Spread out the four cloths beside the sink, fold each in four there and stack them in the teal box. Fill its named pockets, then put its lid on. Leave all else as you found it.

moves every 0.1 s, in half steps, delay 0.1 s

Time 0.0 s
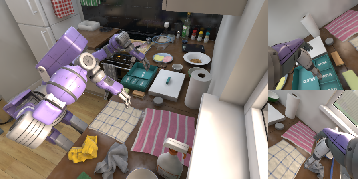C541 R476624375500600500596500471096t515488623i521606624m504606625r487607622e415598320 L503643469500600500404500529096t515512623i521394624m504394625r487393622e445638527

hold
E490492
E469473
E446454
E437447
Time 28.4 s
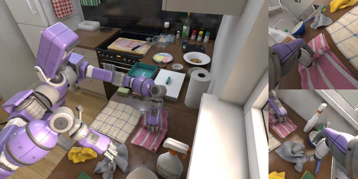C541 R465644324500600500596500471055t515512624i521582625m504582625r487582622e380622296 L519683376506600496532502595006t515466625i521444626m504447626r487451622e472647446

Lt501493500i500507499
Lt501491499m500504499
Lt502481494i499511496m501507497
Lt504466485i498518492m501512494
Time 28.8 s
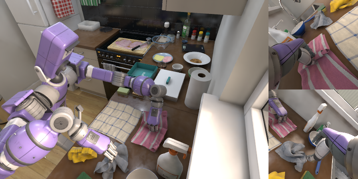C541 R465644324500600500596500471055t515512624i521582625m504582625r487582622e380622296 L519683376506600496533502595001t514465626i521449626m504450627r487453622e472647446

Lt506455475i497525487m502515491
Lt506456476
Lm503513492
hold
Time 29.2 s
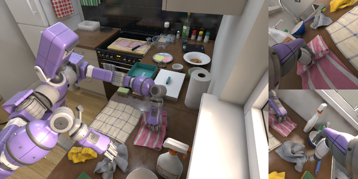C541 R465644324500600500596500471055t515512624i521582625m504582625r487582622e380622296 L519683376506600496532502595000t514463625i521450626m502452626r487453622e472647446

hold
Li497525487
Lm501514492
hold
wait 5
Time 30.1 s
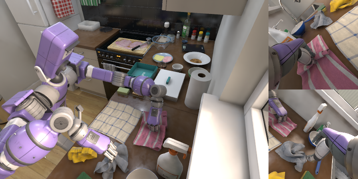C541 R465644324500600500596500471055t515512624i521582625m504582625r487582622e380622296 L519683376506600496532502595000t515463625i522450626m503451626r487453622e472647446

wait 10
L500498500
L500490500
L500478500
L500468500
L500460500
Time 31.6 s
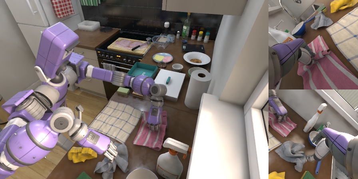C541 R465644324500600500596500471055t515512624i521582625m504582625r487582622e380622296 L519681376506600496532502595000t515463625i522450626m503451626r487453622e472646446

L500456500
L500454500
L500454500
L500456500502500501500
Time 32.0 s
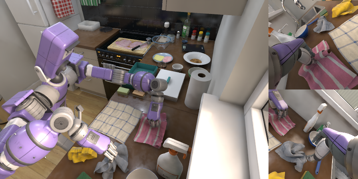C541 R465644324500600500596500471055t515512624i521582625m504582625r487582622e380622296 L519672376506600496532502595000t515463625i522450626m503451626r487453622e473641445

L498456499
L498454499
L500456500
L499454498502500501500
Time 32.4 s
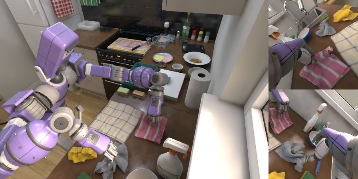C541 R465644323500600500596500471055t515512624i521582625m504582625r487582622e380622296 L519662376506600497532501595000t515463625i522450626m503451626r487453622e472634442

L499454498
L499456498
L499462498501500502500
L500466500
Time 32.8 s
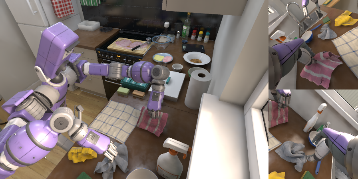C541 R465644323500600500596500471055t515512624i521582625m504582625r487582622e380622296 L519653376505600498532500595000t515463625i522450626m503451626r487453622e470625437

L496474501502500501500
L496488501
hold
hold
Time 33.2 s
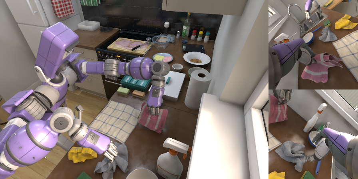C541 R465644323500600500596500471055t515512624i521582625m504582625r487582622e380622296 L518647376504600499532500595000t515463625i522450626m503451626r487453622e466617432

hold
hold
hold
hold
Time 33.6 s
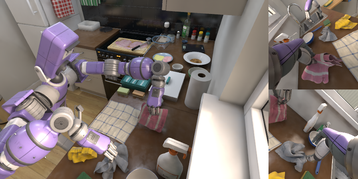C541 R465644324500600500596500471055t515512624i521582625m504582625r487582622e380622296 L518647376504600499532500595000t515463625i522450626m503451626r487453622e466616432

hold
hold
hold
hold
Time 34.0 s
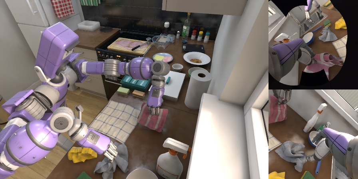C541 R465644324500600500596500471055t515512624i521582625m504582625r487582622e380622296 L518647376504600499532500595000t515463625i522450626m503451626r487453622e466617432

hold
hold
L500498500
hold
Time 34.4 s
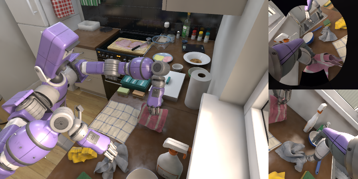C541 R465644324500600500596500471055t515512624i521582625m504582625r487582622e380622296 L518647376504600499532500595000t515463625i522450626m503451626r487453622e466617432

hold
hold
L503504503499500498500e516524526
L504510507499500496500
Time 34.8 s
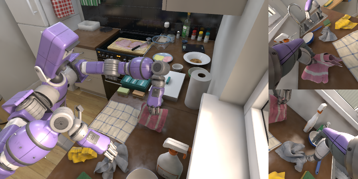C541 R465644324500600500596500471055t515512624i521582625m504582625r487582622e380622296 L518647376504600499532500595000t515463625i522450626m503451626r487453622e466616431

L505518515496500495500
L504518520496500493500
L507522523496500493500
L509524524
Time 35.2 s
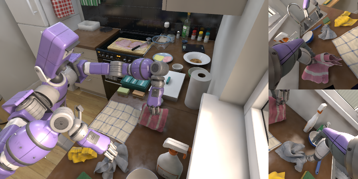C541 R465644324500600500596500471055t515512624i521582625m504582625r487582622e380622296 L519650378508600497532500595000t515463625i522450626m503451626r487453622e472627443

L511526528496500499500
L511522530494500500500
L514522531492500500500
L513522530492500502500
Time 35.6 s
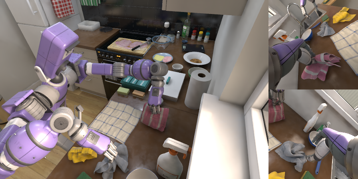C541 R465644323500600500596500471055t515512624i521582625m504582625r487582622e380622296 L521655384510599494532502595000t515463625i522450626m503451626r487453622e474634451

L511526530492500502500
L509524529494500502500
L509526529494500502500
L508526527495500504500
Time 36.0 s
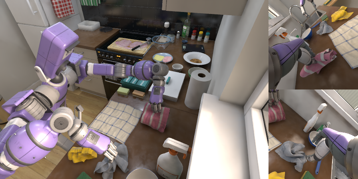C541 R465644324500600500596500471055t515512624i521582625m504582625r487582622e380622296 L524660390509599489532508594000t515463625i522450626m503451626r487453622e475639457

L508526527495500504500
L508528527495500504500
L510528526495500504500
L508530527495500504500
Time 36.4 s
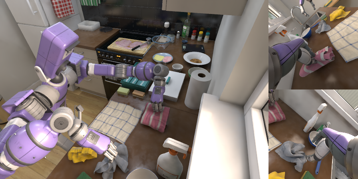C541 R465644324500600500596500471055t515512624i521582625m504582625r487582622e380622296 L526666396507599485532513594000t515463625i522450626m503452626r487453622e475644462

L508528527495500504500
L508528527495500504500
L507528525495500504500
L507530525495500504500
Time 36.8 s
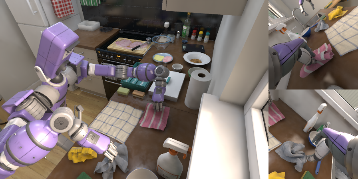C541 R465644324500600500596500471055t515512624i521582625m504582625r487582622e380622296 L527672402504598481531517593000t515462625i522449626m503452626r487453622e475648465

L509528524494500502500
L507526523494502502500
L505522517497502503500
L504516513497500503500
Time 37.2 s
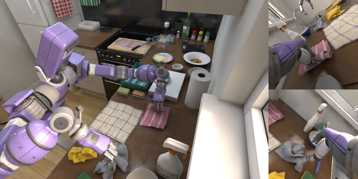C541 R465644324500600500596500471055t515512624i521582625m504582625r487582622e380622296 L529678407502597476531522592000t515462625i522449626m503452626r487453622e474651468

L503512510
L502510508498500501500
L501506504
hold
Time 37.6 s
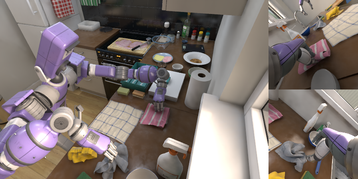C541 R465644324500600500596500471055t515512624i521582625m504582625r487582622e380622296 L530681409501597474531524592000t515462625i522449626m503452626r487453622e474652468

hold
Lt506459478i496524488m502513493r500499500
Lt503472487i498513494m501503496r499492501
Lt501501498i499489501m500487500r499479502
Lt500521499i500477501m500472500r500472501
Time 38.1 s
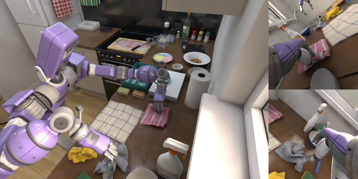C541 R465644324500600500596500471055t515512624i521582625m504582625r487582622e380622296 L530681409501597474531524592000t515462625i522448626m503450626r487449622e474652468

Lt500527500i499473499m501475500r500480500
Li499479498m501484499r502491498
Lt500509500i499490499m501492500r501493499
Li500498500m500496500
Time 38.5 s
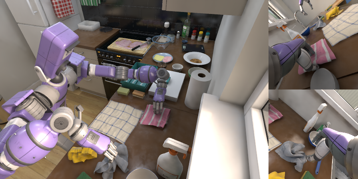C541 R465644324500600500596500471055t515512624i521582625m504582625r487582622e380622296 L530681409501597474531524592048t515486624i521421625m504424625r487425622e474652468

hold
hold
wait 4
L500498500
L500496500502500499500
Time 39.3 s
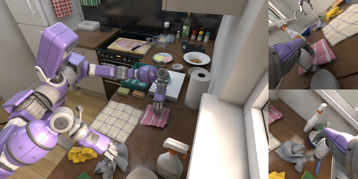C541 R465644324500600500596500471055t515512624i521582625m504582625r487582622e380622296 L530681409501597474531524592050t515486624i521421626m504420625r488420622e474652468

L500490500504500499500
L499486498508500498500
L499482496510500497500e502482501
L499478496511500497500
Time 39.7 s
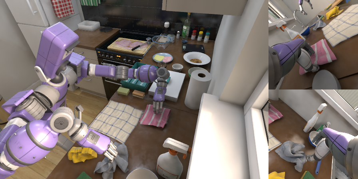C541 R465644324500600500596500471055t515512624i521582625m504582625r487582622e380622296 L530679409501597477531521593050t515486624i521421626m504420625r488420622e474651468

L499476496511500497500
L498474492511500497500
L497478489511500497500
L495480485511500497500
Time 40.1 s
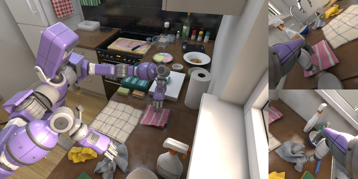C541 R465644324500600500596500471055t515512624i521582625m504582625r487582622e380622296 L529675408504599486532512594050t515486624i521421626m504420625r488420622e475646467

L495482483510500497500
L495484485508500500500
L496488487506500500500
L499492490504500499500
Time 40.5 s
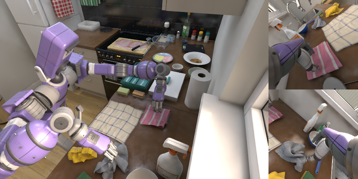C541 R465644324500600500596500471055t515512624i521582625m504582625r487582622e380622296 L528670405506600493532505595050t515486624i521421626m504420625r488420622e475642463

L498494494504500499500
L499498496
hold
hold
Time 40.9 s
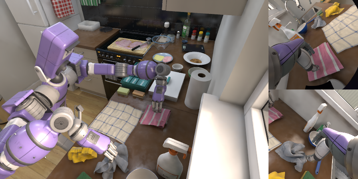C541 R465644324500600500596500471055t515512624i521582625m504582625r487582622e380622296 L528669404506600496532502595050t515486624i521421626m504420625r488420622e475641462

hold
L503502503498500501500t500493500i500506500m500506500r500506500
L507504508498500499500t500488500i500511500m500511500r500511500
L510506514496500499500t500494500i500503500m500501500r500506500
L511508517495502497500t501482496i500509498m500504498r500505500
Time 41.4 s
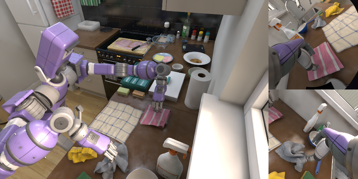C541 R465644324500600500596500471055t515512624i521582625m504582625r487582622e380622296 L529670404506600495532503595039t515480625i521426626m504426625r488426622e475641462

L514512519493502498500t500498500i500504500m500504500r500503500
L515516521493502498500t500499500m500505500
L514518519495500497500m500503501
L513518515496500499500t501491498i500505499m500502499
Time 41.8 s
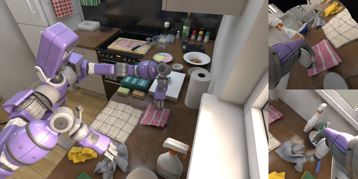C541 R465644324500600500596500471055t515512624i521582625m504582625r487582622e380622296 L532672408507599490533507594026t515472624i521433625m504431625r488431622e475642464

L509518510498500499500t502479494i500512497m500505498
L504518507498500499500t500502501i500499500m500501500
L502520506
L502522501
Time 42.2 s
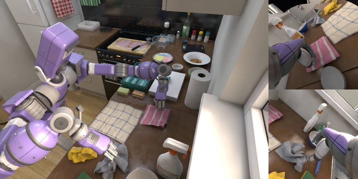C541 R465644323500600500596500471055t515512624i521582625m504582625r487582622e380622296 L534676411509599488533509594008t516460621i521440624m504434624r488432622e475644465

L502522499
L500520500
L498520501
L500516500
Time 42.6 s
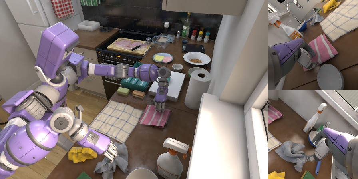C541 R465644323500600500596500471055t515512624i521582625m504582625r487582622e380622296 L534681411509599487533509594026t515473625i521433625m504433625r488432622e475646465

L500512500
L500508500
L500504500
hold
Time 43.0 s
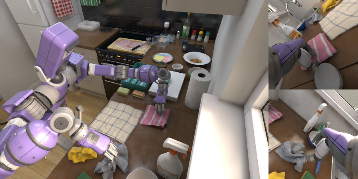C541 R465644324500600500596500471055t515512624i521582625m504582625r487582622e380622296 L534683411509599488533509594025t515473625i521433625m504433625r488432622e475648465

hold
Lt500494500i500505500m500504500r500506500
hold
Li500505500m500505500r500506500
Lt500494500i500505500m500505500r500506500
Lt500494500i500505500m500505500r500506500
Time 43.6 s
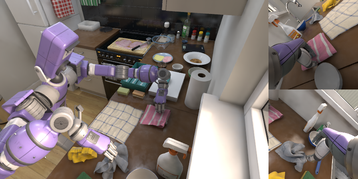C541 R465644324500600500596500471055t515512624i521582625m504582625r487582622e380622296 L534683411509599488533509594017t515469625i521437625m504437625r488437622e475648465

Lt500494500i500506500m500505500r500506500
Lt500494499i500506499m500505500r500506499
Lt500493499i500506499m500505500r500506499
Li500507500m500505500r500506500
